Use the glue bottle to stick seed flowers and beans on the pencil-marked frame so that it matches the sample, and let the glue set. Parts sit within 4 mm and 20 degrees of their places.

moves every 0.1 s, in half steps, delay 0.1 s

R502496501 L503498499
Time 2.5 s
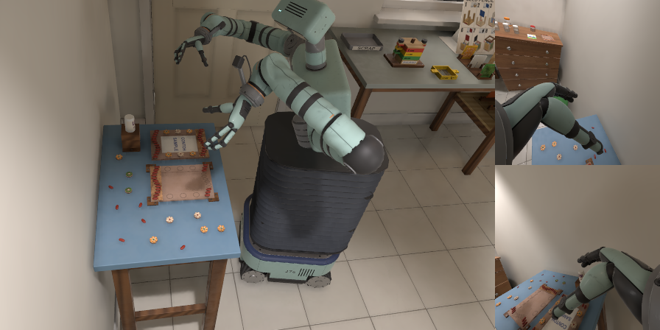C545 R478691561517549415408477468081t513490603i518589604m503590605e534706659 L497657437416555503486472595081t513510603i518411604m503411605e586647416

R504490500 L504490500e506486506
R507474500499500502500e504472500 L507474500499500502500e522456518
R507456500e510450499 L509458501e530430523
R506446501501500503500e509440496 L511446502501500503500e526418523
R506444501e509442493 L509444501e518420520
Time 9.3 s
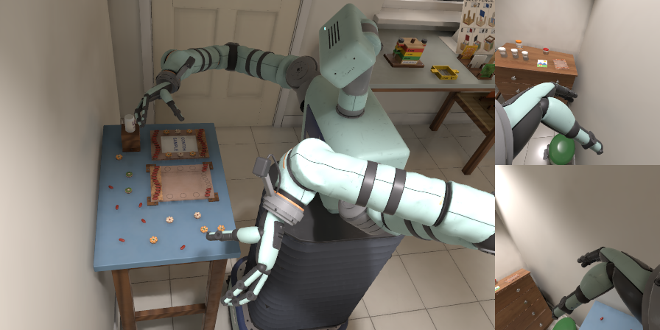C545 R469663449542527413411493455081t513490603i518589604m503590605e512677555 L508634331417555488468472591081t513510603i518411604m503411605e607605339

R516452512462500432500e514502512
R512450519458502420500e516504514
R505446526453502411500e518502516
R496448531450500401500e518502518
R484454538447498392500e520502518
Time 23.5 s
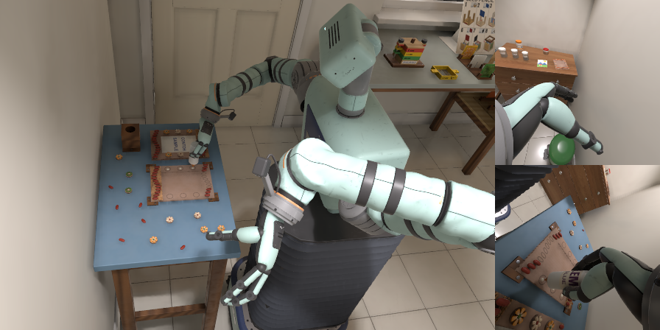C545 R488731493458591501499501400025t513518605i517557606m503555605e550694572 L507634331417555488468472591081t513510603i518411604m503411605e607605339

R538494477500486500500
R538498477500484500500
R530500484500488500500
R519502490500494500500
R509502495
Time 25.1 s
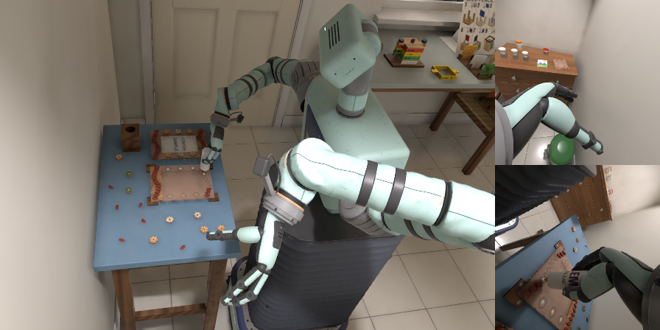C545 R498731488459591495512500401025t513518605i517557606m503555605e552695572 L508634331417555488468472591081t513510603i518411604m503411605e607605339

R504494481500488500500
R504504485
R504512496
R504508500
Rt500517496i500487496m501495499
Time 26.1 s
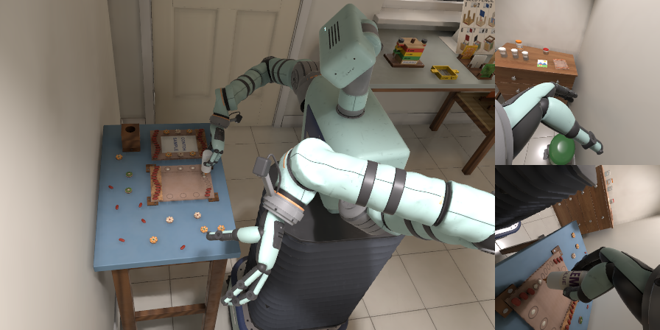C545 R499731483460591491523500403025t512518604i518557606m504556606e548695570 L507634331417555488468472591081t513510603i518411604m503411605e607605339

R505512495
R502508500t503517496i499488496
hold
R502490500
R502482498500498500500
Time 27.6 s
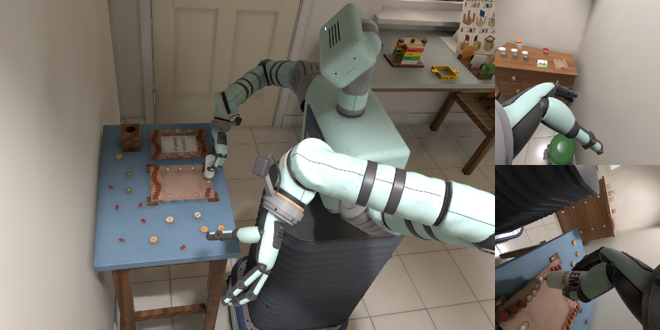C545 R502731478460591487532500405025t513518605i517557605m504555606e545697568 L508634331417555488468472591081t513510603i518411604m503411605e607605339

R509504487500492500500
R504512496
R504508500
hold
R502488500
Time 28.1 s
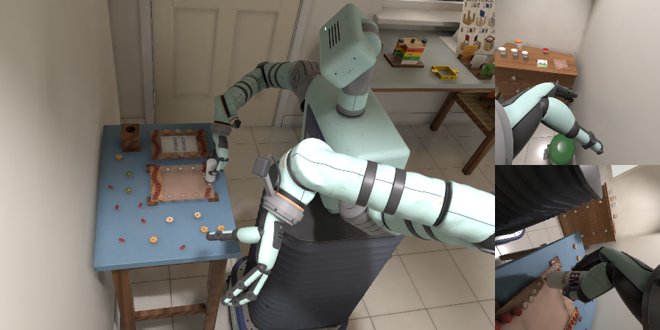C545 R503733476461591485535500406025t513518605i517557605m504555606e544699567 L508634331417555488468472591081t513510603i518411604m503411605e607605339

R502482498500498500500
R503486490500492500500
R504494481500488500500
R504504485498492500500
R504512496
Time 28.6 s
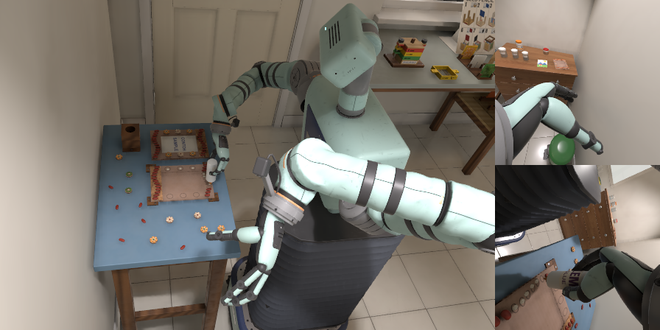C545 R503731473462591483541500409025t513518605i517557605m504555606e541699565 L507634331417555488468472591081t513510603i518411604m503411605e607605339

R502508502500500500500
R502500502
R502490500
R500482498
R491482491500496500500
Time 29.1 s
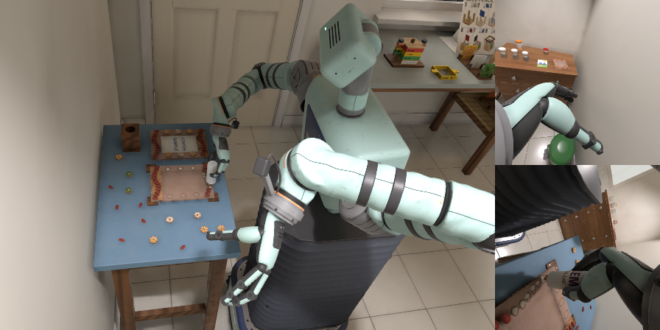C545 R503732473462591483541500409025t513518605i517557605m504555606e541699565 L508634331417555488468472591081t513510603i518411604m503411605e607605339

R482488482500492500500
R471494473500488500500e458512469
R462496466500486500500
R466498470500488500500
R477502479500490502500
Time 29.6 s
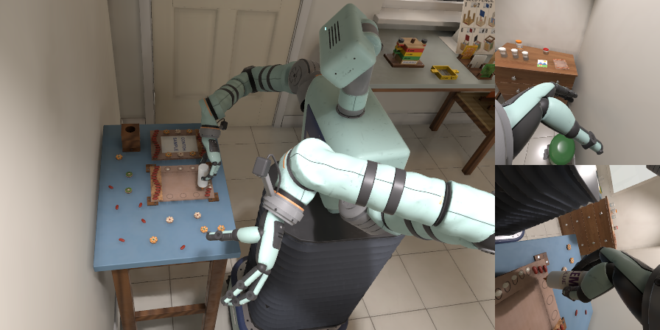C545 R495730466465591479550500413025t513518605i517557605m504555606e529700557 L507634331417555488468472591081t513510603i518411604m503411605e607605339

R491508489
R498512498
R502508502
R502500502
R502488500
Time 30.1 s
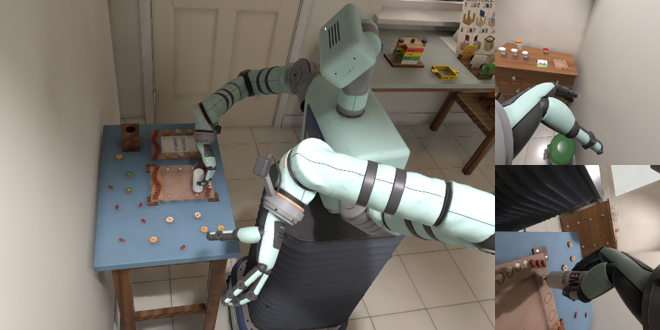C545 R494733464464591478552500415025t513518605i517557605m504555606e529702555 L508634331417555488468472591081t513510603i518411604m503411605e607605339

R498480500500498500500
R482482498500492500500
R467486496500488500500
R475492497500492500500
R492496499
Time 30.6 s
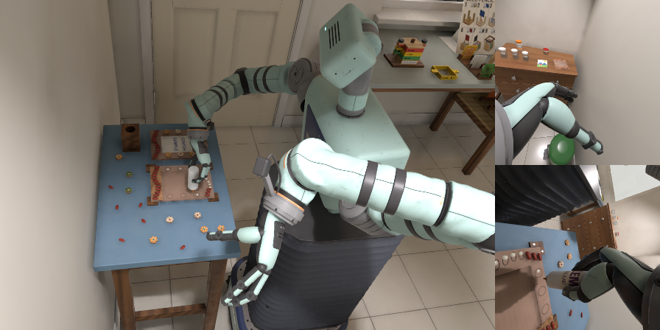C545 R489730464466591476557500418025t513518605i517557605m504555606e524699554 L508634331417555488468472591081t513510603i518411604m503411605e607605339

hold
hold
hold
R482500498500492500500
R463506494500486500500
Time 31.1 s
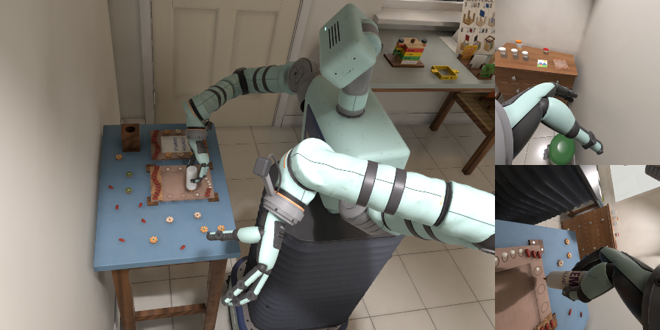C545 R487730463467591475559500420025t513518605i517557605m504555606e522699552 L508634331417555488468472591081t513510603i518411604m503411605e607605339

R473510495498490500500
R492512499
R502508502
R504498502
R502488502
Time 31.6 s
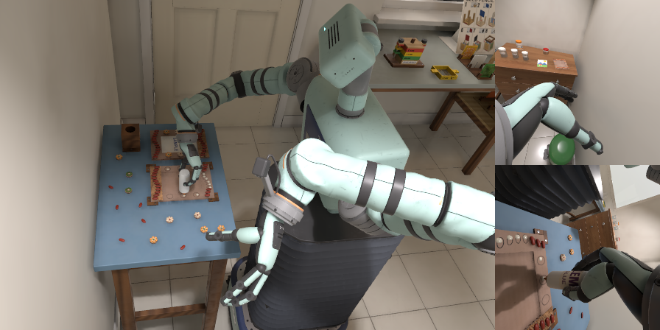C545 R483733462468591473563499422025t513518605i517557605m504555606e521700550 L508634331417555488468472591081t513510603i518411604m503411605e607605339

R498482500
R480482498502492500500
R463486494500486500500
R457494493500484500500
R459504493500484502500
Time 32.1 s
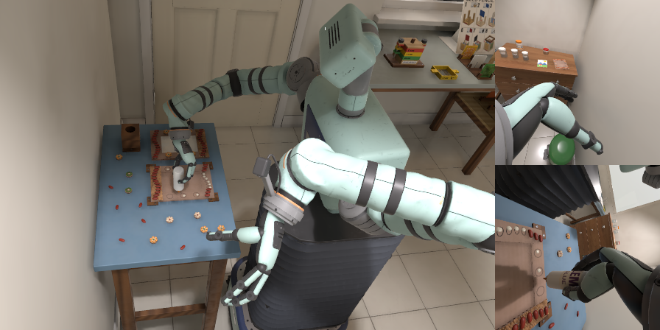C545 R476730461471591471569499428025t513518605i517557605m504555606e515697546 L507634331417555488468472591081t513510603i518411604m503411605e607605339

R475510497500490502500
R494512499
R502508502i500489497m500494498
R502500502
R502488502
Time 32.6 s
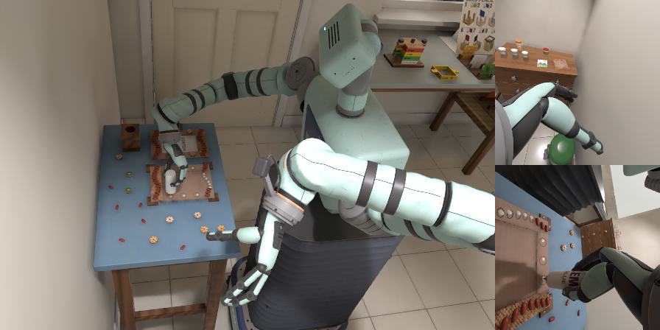C545 R473733461471591469573500431025t513518605i518557605m504555606e513698543 L508634331417555488468472591081t513510603i518411604m503411605e607605339

R502480500
R500476500
R500474502
R502476502
R502482500
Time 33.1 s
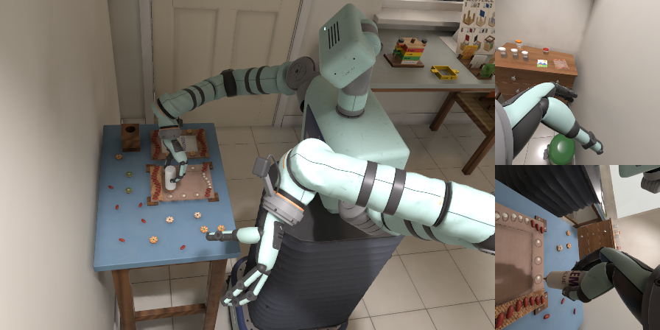C545 R473727461471591470572500431025t513518605i518557605m504555606e512695544 L507634331417555488468472591081t513510603i518411604m503411605e607605339

hold
hold
hold
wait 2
R502488502
R500480504
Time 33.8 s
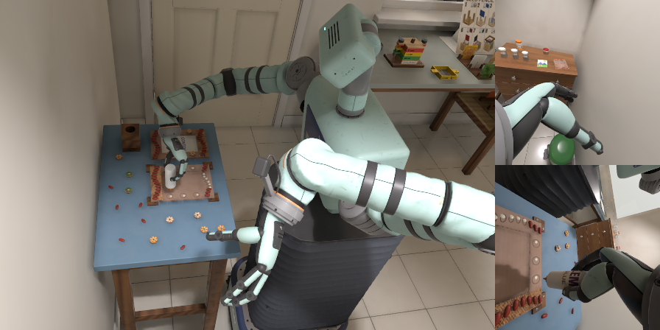C545 R473726460471591470572500431025t513518605i518557605m504555606e512695544 L507634331417555488468472591081t513510603i518411604m503411605e607605339

R497466508500504500500
R490454517500508500500e495482511
R478450537500516500500
R466452554500524500500
R456460568500530500500
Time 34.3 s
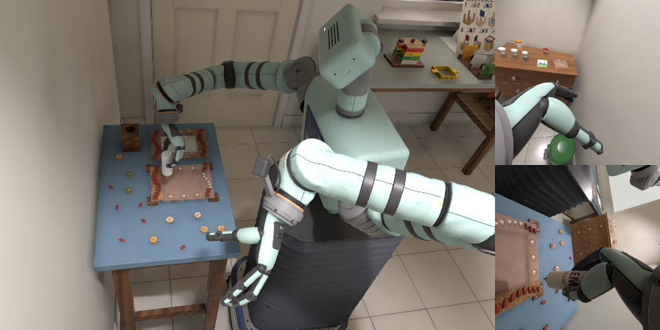C545 R467715468468591473564500423025t513518605i518557605m504555606e512688549 L507634331417555488468472591081t513510603i518411604m503411605e607605339

R449470577500534500500
R445480581500534500500
R445488581500536500500
R445492581500536500500t503518495m500494497
R445494581500536502500
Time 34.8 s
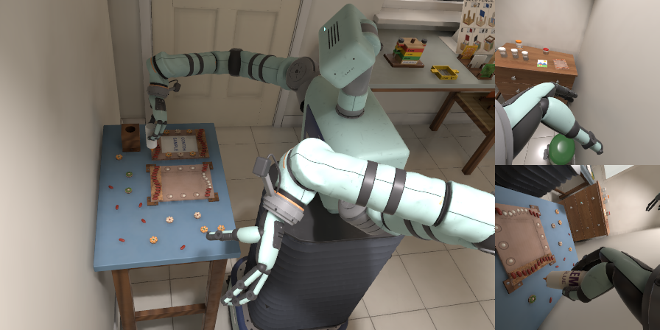C545 R453711488462591484538499407025t513518605i518557605m504555606e516683556 L507634331417555488468472591081t513510603i518411604m503411605e607605339

R445498581502536502500
R447500581502536500500
R448500575502534502500t500517496m500495498
R454504568502532502500
R462508555500526502500
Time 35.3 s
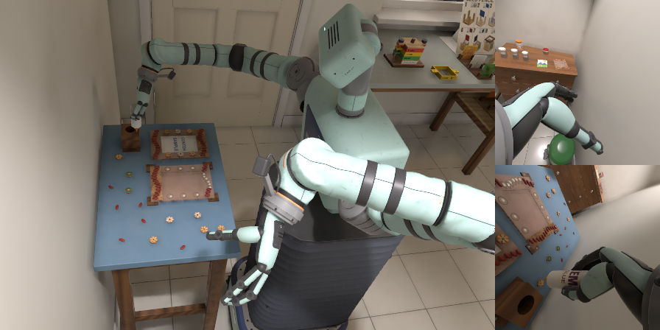C545 R436711512459591498503500400025t514518605i518557605m503555605e518680560 L507634331417555488468472591081t513510603i518411604m503411605e607605339

R473510542500520502500
R483512526502514502500
R493510511
R498504502
hold
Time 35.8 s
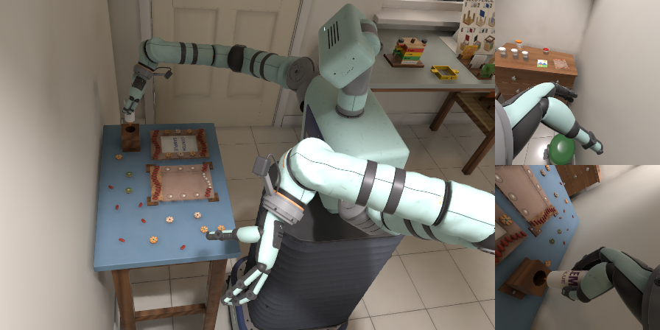C545 R431715519458591503493500400025t514518605i518557605m503555605e518681559 L507634331417555488468472591081t513510603i518411604m503411605e607605339

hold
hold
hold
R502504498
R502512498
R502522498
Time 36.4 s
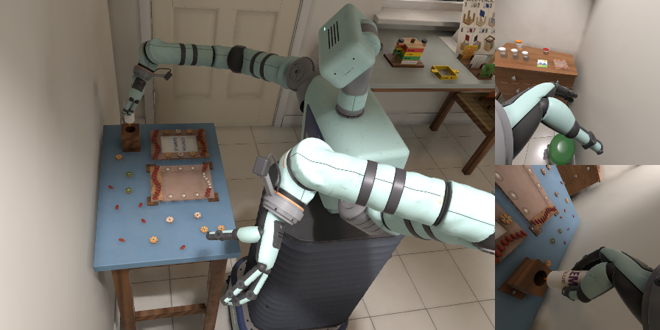C545 R431717518458591503493500400025t514518605i518557605m503555605e518682559 L507634331417555488468472591081t513510603i518411604m503411605e607605339

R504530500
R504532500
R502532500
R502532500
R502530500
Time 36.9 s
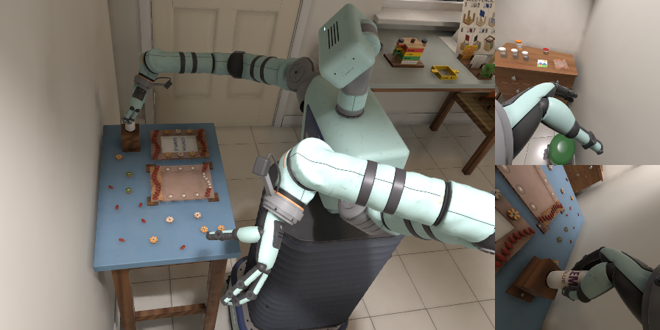C545 R431726518458591503493500400014t514525603i518552604m503552604e519687557 L507634331417555488468472591081t513510603i518411604m503411605e607605339

R504524500t500512497i500491498m500496500
R504516500i500496499
R502508500t499496501i500504501m500503501
Rt499483504i500516503m500514502
Rt499475504i500523503m500517502
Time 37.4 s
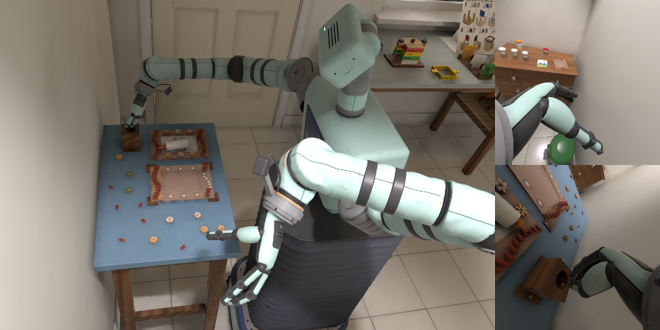C545 R431731518458591503493500400003t514533601i518547603m503550604e519689556 L507634331417555488468472591081t513510603i518411604m503411605e607605339

Rt499479502i500519501m500515501
Ri500511500m500510500
hold
hold
hold
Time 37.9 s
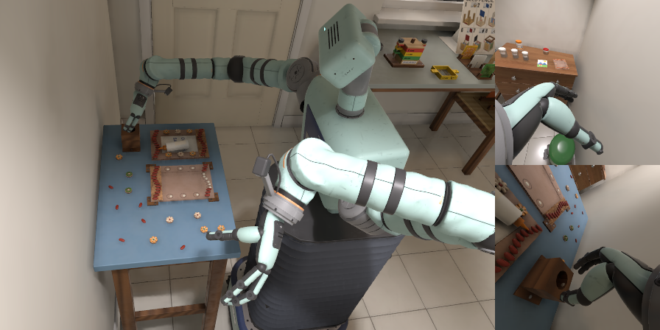C545 R431731518458591503493500400048t512509604i518570605m503570605e519689556 L507634331417555488468472591081t513510603i518411604m503411605e607605339

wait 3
R506488499t500496500i500504500m500504500
R510478499
R516464498
R522450497
R524444497
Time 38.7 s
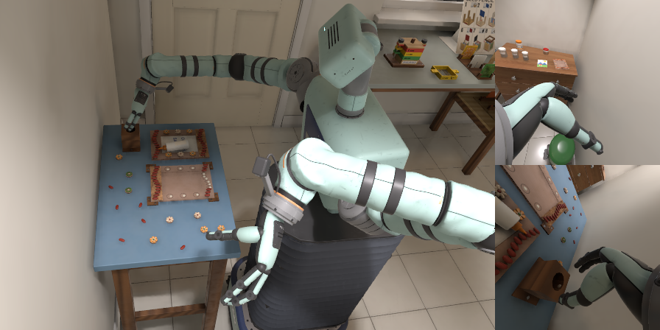C545 R433725518458591504492500400055t512506604i518573605m503573605e521686560 L507634331417555488468472591081t513510603i518411604m503411605e607605339

R522444497
R516458498
R508474499
R504486500
hold
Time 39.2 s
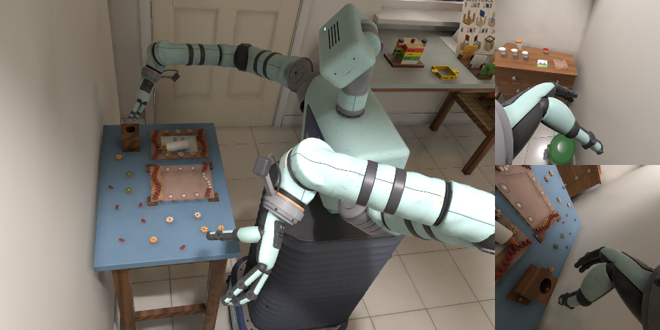C545 R437715518458591503492500400055t512506604i518573605m503574605e522681563 L508634331417555488468472591081t513510603i518411604m503411605e607605339

hold
hold
hold
R508500499500498500500t500505500i500495500m500495500
R516504498500496500500
R526510499500492502500m500495500
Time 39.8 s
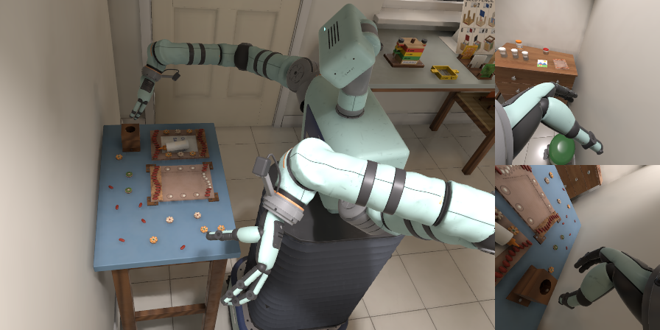C545 R438715517458591503494500400049t512509604i518570605m503570606e524681564 L507634331417555488468472591081t513510603i518411604m503411605e607605339

R538516499500486502500t501505500i500498500m500499500
R554524498498480502500t500501500m500499500
R566532498498476504500
R574540497498472504500
R580544497500470502500t500499500
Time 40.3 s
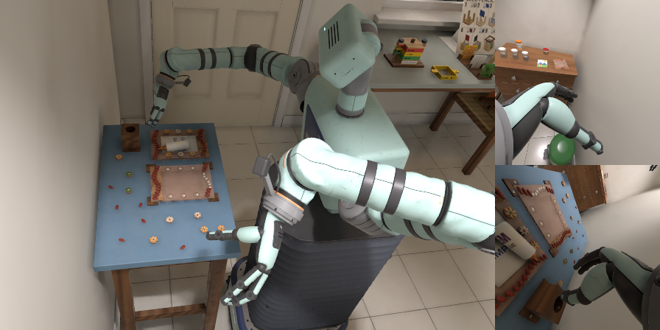C545 R451722517455589495511500401044t513511604i518568605m503568606e532684568 L508634331417555488468472591081t513510603i518411604m503411605e607605339

R576542497500470502500
R568538498498474502500
R554532498498480502500
R542526499498484502500
R528520499500490500500
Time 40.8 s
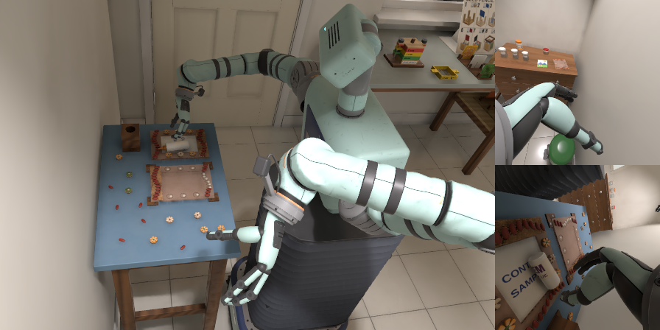C545 R469733516455588484533500406045t513511604i518568605m503568606e544689572 L508634331417555488468472591081t513510603i518411604m503411605e607605339

R516512498500494500500
R506504499
hold
hold
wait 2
R504502500
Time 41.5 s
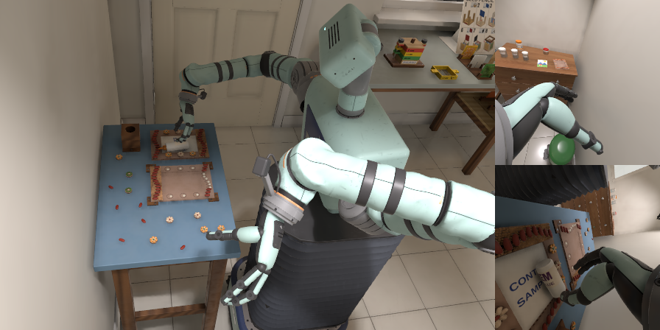C545 R472736516455588482537500407045t513511604i518568605m503568606e547691572 L507634331417555488468472591081t513510603i518411604m503411605e607605339

R504510500
R506522499
R506532501
R506536501502500500500
R504536500
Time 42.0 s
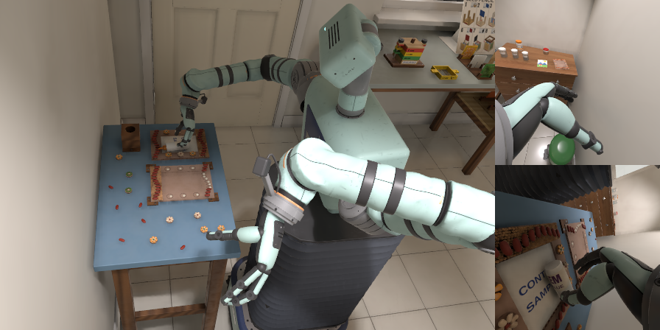C545 R473743517456588482537500407045t513511604i518568605m503568606e548695571 L508634331417555488468472591081t513510603i518411604m503411605e607605339

R502526500
R504514500
hold
R502504502
Rt500503500i501497500m500497500
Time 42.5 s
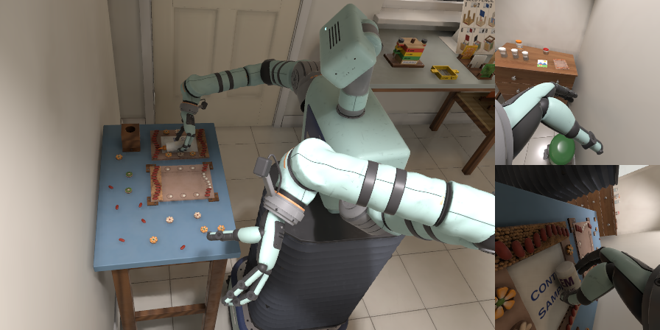C545 R473747516456588482537500407045t513511604i516568605m503568606e548697569 L508634331417555488468472591081t513510603i518411604m503411605e607605339

Rt500505500i501495500m500495500
Rm500494500
Rt500504500m500494500
Rt500504500m500494500
Rt500504500i501495500m500494500
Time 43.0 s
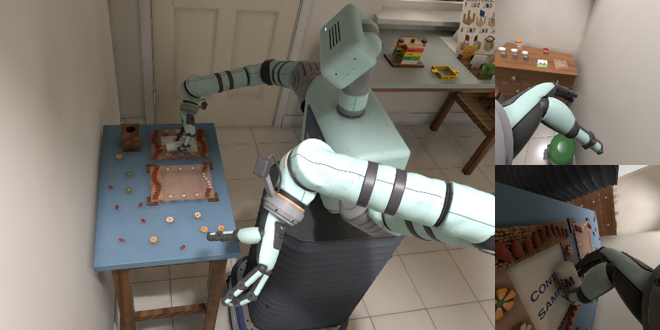C545 R473747516456588482537499407035t513516604i516567605m503560606e548697569 L508634331417555488468472591081t513510603i518411604m503411605e607605339

Rt500504500i501500500m500494500
Rt500501500m500494500
Rt500503499i501497500m500498499
Rt501510498i501492499m500497498
Rt501516496i501488498m500496497
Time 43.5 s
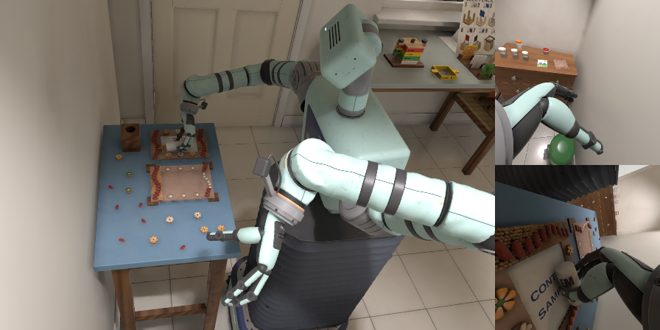C545 R473747516456588482537499407031t513519604i516567605m503557606e548697569 L508634331417555488468472591081t513510603i518411604m503411605e607605339

Rm500495498
Rt500513497i501491499m501491497
Rt501513497m501490497
hold
Ri500494499
hold
R500500502
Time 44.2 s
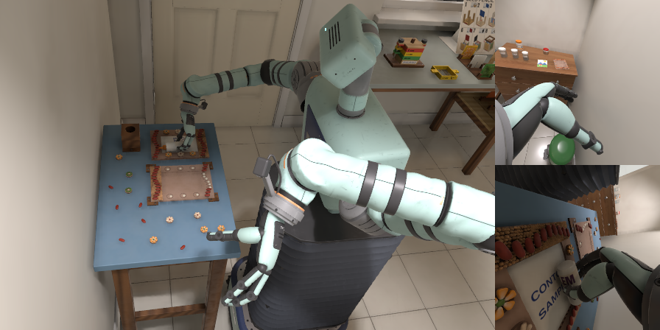C545 R473747516456588482537500407025t513521604i518561605m503558605e548697569 L508634331417555488468472591081t513510603i518411604m503411605e607605339

R500494500
R500484500
R500464500502504498500t500512497i500496499m500492498
R500448500501508494500t499509498i500498500m500493498
R498444498503516490500
R496444497503522488500t499511498i500496500
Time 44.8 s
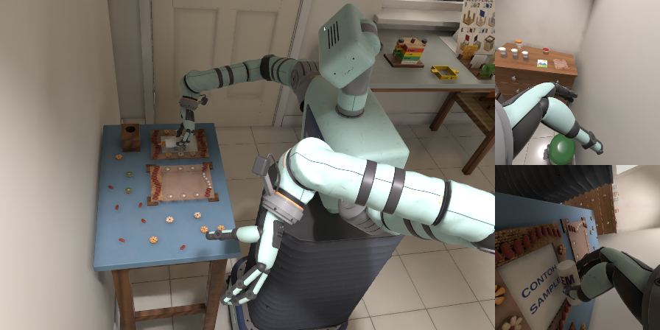C545 R472741517457589485534500406026t514521604i518561605m503557606e547693572 L507634331417555488468472591081t513510603i518411604m503411605e607605339

R492452497502526486500t499513497i499494499m501492497
R490462497502528484500t499514496
R488468499502528482500
R486470500502528480500t500516496i500492498m501490497
R484472500500528480500
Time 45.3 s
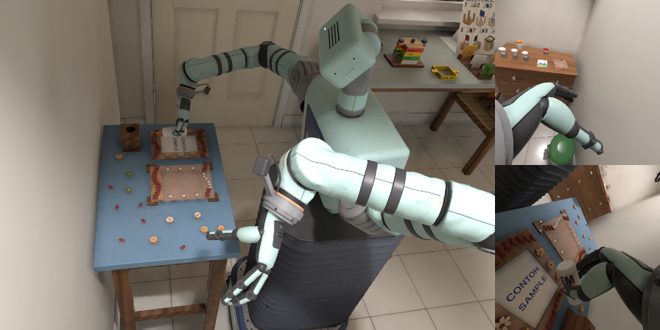C545 R470729517471596498507500400025t513521604i517560605m503557606e541680574 L507634331417555488468472591081t513510603i518411604m503411605e607605339

R484474500500528480500
R484478500498528480500
R482478500498528482500
R482478502496528482500
R482480502494528481500
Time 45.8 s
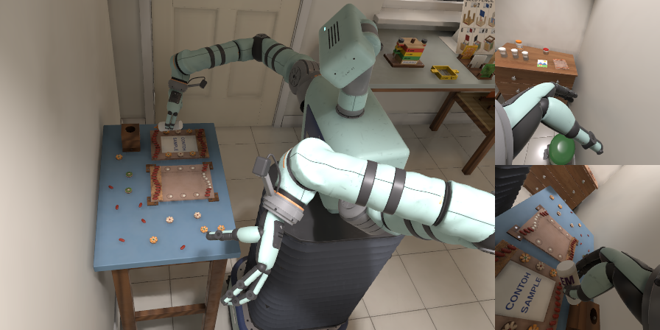C545 R465724517490599502480500402025t513521604i517560605m504557606e535675573 L507634331417555488468472591081t513510603i518411604m503411605e607605339

R480482502494528481500
R480482502494528483500
R482482502492528483500
R482482502492528483500
R480482502490528483500
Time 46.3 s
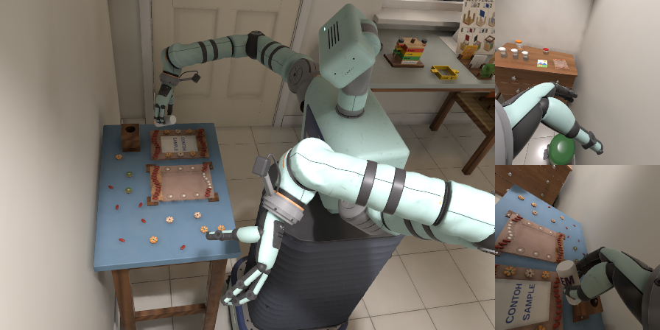C545 R460720517507600497457500410025t513521604i517560605m504557606e531673571 L507634331417555488468472591081t513510603i518411604m503411605e607605339

R480484504488528483500
R482486504488528483500
R480486504488528485500
R480486504486528486500t499511497i500497499m500492497
R480486504484528486500
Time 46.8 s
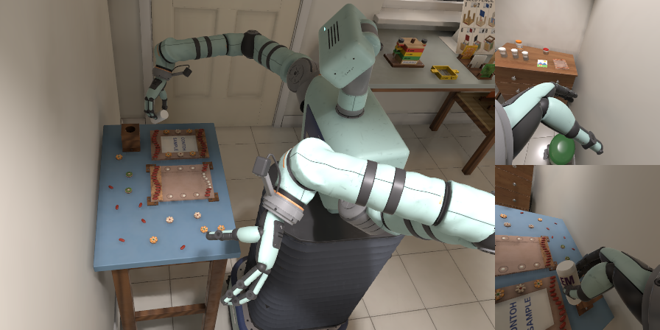C545 R455716518521596483434501425025t513521604i517560605m504557606e528672570 L507634331417555488468472591081t513510603i518411604m503411605e607605339

R478488505484528488500
R478490505482526488500
R478490505482526488500
R478490505483528490500
R478492505481528490500
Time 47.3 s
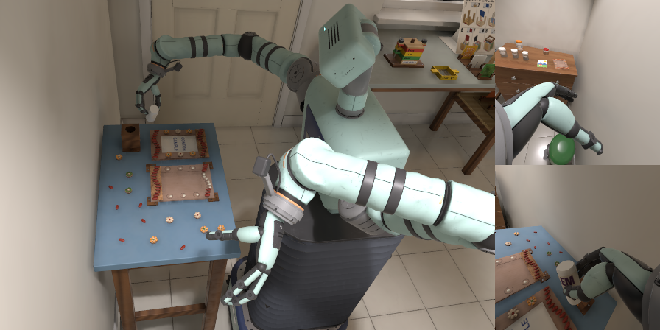C545 R448714518526588462417501444026t513520604i517560604m504557606e526673568 L507634331417555488468472591081t513510603i518411604m503411605e607605339

R478494505479526490500
R478494505479526492500
R478494505479526492500
R478496505479526494500
R480498504479528496500
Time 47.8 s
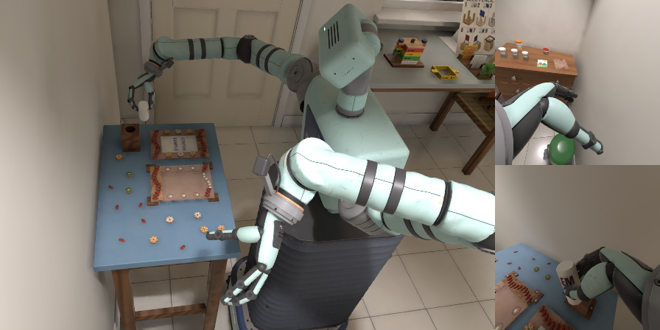C545 R441712519522576439406500467026t513520604i517560604m504557606e525676567 L507634331417555488468472591081t513510603i518411604m503411605e607605339

R480498504479528496500i500497500
R480500504477526497500t500513497i500496500
R480504504478526499500t500512498
R480506502478526501500t500513497
R484508502480524500500
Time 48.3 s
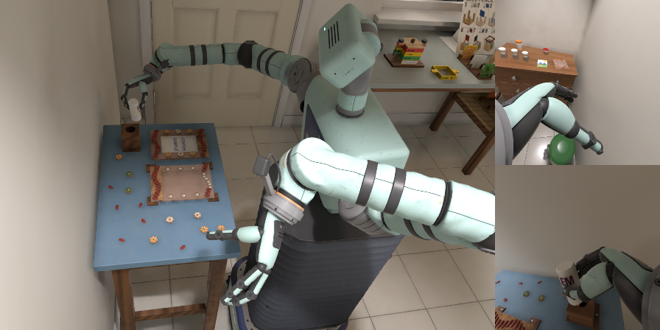C545 R434713520505559420400500494026t513520605i517560605m504557606e528682567 L507634331417555488468472591081t513510603i518411604m503411605e607605339

R488510501484520500500t500515496i500495499m500491497
R492510501490514501500t500512497i500497499m500492497
R496508498494508501500
hold
hold
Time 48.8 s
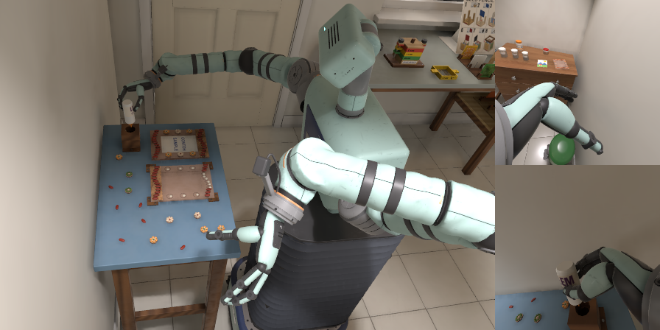C545 R430716520493549413400501508025t513520605i518560605m503557606e529686566 L507634331417555488468472591081t513510603i518411604m503411605e607605339

hold
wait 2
R502498502503500508500
R503500506506500513500
R504502503503500510500
R504506500
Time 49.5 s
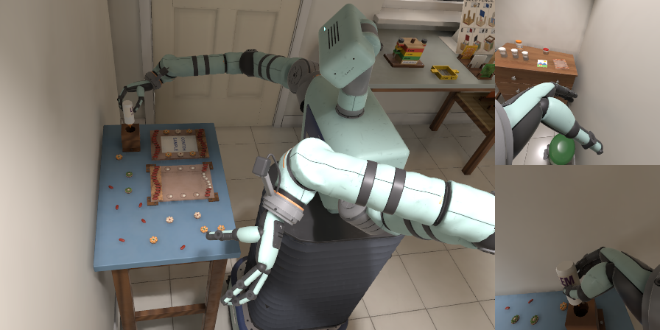C545 R430716520491551414400495508025t513520605i518560605m503557606e530688566 L507634331417555488468472591081t513510603i518411604m503411605e607605339

R502512500
R502518500
R502518498
R502518500e497508492
R502516500t501513497i499495499m500491497e497508492
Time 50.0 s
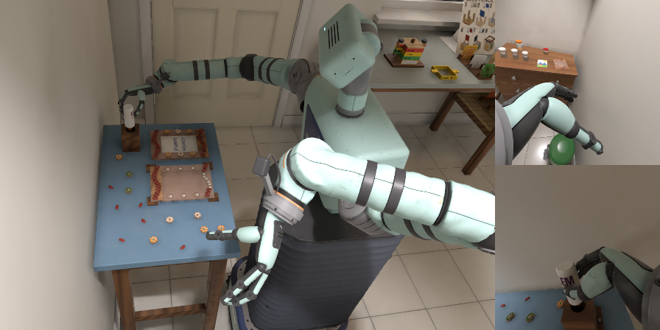C545 R430721520490551414401494508025t513520605i518560605m503557606e530692564 L507634331417555488468472591081t513510603i518411604m503411605e607605339

R502512500t501515496i499494499e497508492
Rt501517496i499493499m501490497
Ri500493499
hold
Rt500516495
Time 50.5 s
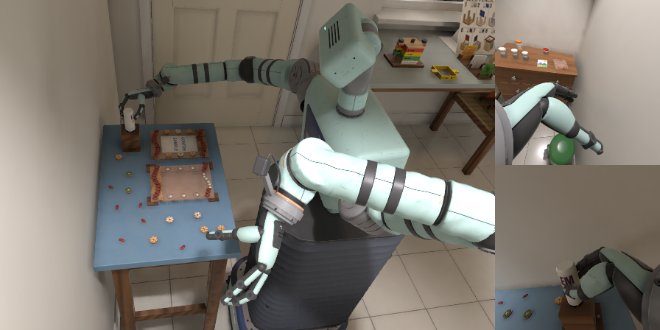C545 R430724521490551415401494508025t514521605i517560605m504557606e530693563 L507634331417555488468472591081t513510603i518411604m503411605e607605339

hold
hold
R502496500502500504500
hold
hold
